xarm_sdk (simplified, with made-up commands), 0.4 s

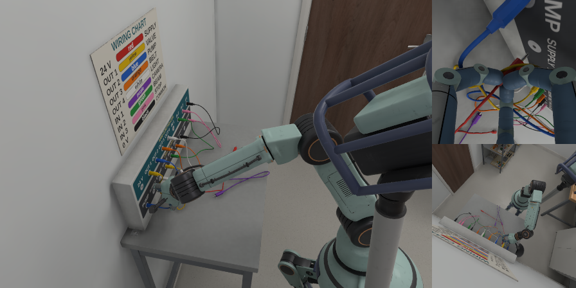R 578 170 73, 57 -32 -75, 48 -62 63, 2, tips 0 -10 134, 7 3 127, -6 7 135. Base. Camera 131 664 829, 35 -68 -64, -89 -45 -2
arm.set_servo_cartesian([577.6, 169.5, 72.6, 140.3, -11.6, 47.2])
arm.set_gripper_position(13)
arm.move_thumb(0.0, -9.5, 134.5)
arm.move_index(7.2, 3.4, 127.2)
arm.move_middle(-6.2, 7.5, 134.8)
base.move(0.0, 0.0, 0.0)

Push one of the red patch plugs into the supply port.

arm.set_servo_cartesian([586.4, 174.0, 71.2, 140.3, -11.1, 47.2])
arm.set_gripper_position(0)
arm.move_thumb(0.0, -2.5, 129.4)
arm.move_index(7.1, 4.4, 129.1)
arm.move_middle(1.9, -1.5, 127.7)
base.move(0.1, 0.0, 0.0)
